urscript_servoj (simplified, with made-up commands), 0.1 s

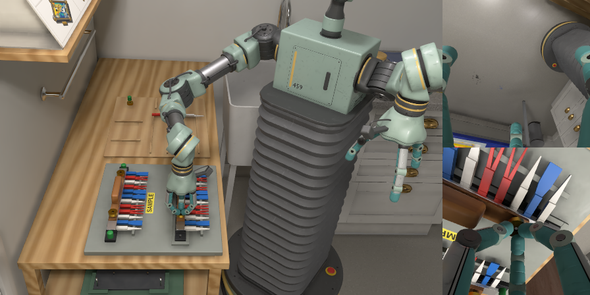R joints 68 24 -74 78 -147 111 157, 568 -145 881, 1 0 -100, 80 60 0, 7, tips 0 -13 148, 9 6 146, -8 7 146. L joints 131 46 -114 75 -112 131 -111, 511 368 1259, 0 0 -100, 0 -100 0, 142, tips 0 82 147, 71 -41 147, -71 -41 147. Torso joints 423. Base. Camera 1352 494 1818, -69 -45 -57, -59 81 7
right: servoj([1.1807, 0.4259, -1.2970, 1.3529, -2.5739, 1.9323, 2.7464])
right: rq_move(243)
right: set_thumb([0.000, -0.013, 0.148])
right: set_index([0.009, 0.006, 0.146])
right: set_middle([-0.008, 0.007, 0.146])
left: servoj([2.2903, 0.8005, -1.9895, 1.3066, -1.9632, 2.2818, -1.9442])
left: rq_move(0)
left: set_thumb([0.000, 0.082, 0.147])
left: set_index([0.071, -0.041, 0.147])
left: set_middle([-0.071, -0.041, 0.147])
set_torso([0.423])
set_base([0.000, 0.000, 0.0000])

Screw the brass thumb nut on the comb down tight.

right: servoj([1.1648, 0.4242, -1.2814, 1.3519, -2.5947, 1.9411, 2.7857])
right: rq_move(238)
right: set_thumb([0.000, -0.010, 0.147])
right: set_index([0.010, 0.009, 0.147])
right: set_middle([-0.012, 0.006, 0.148])
left: servoj([2.2908, 0.7979, -1.9911, 1.3022, -1.9630, 2.2830, -1.9474])
set_base([0.000, 0.000, -0.0001])
